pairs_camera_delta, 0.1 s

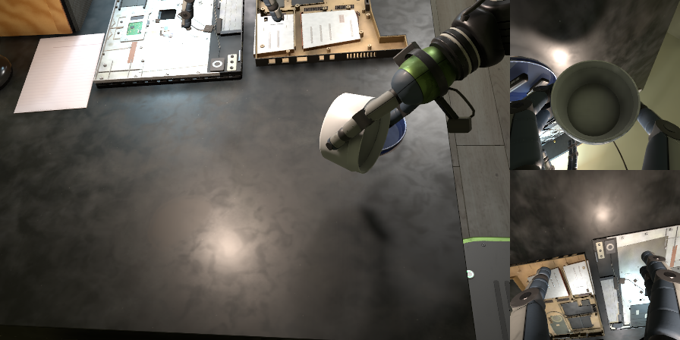R -38 -251 1036, 10 66 74, -99 -1 14, 126, tips 0 -75 146, 12 74 147, -12 74 147. L 135 -52 851, -61 52 59, -55 26 -79, 92, tips 0 55 146, 12 -55 147, -12 -53 147. Camera 720, -10 -66 -74

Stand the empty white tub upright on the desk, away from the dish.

R: position x=+0 y=+0 z=+0 rotation rx=+0.1 ry=-0.1 rz=+0.0 | L: position x=+4 y=+25 z=-16 rotation rx=-13.1 ry=+11.5 rz=+0.9 grip=-15 thumb thumb_x=+0 thumb_y=-9 thumb_z=+0 index index_x=+0 index_y=+9 index_z=+0 middle middle_x=+0 middle_y=+6 middle_z=+0
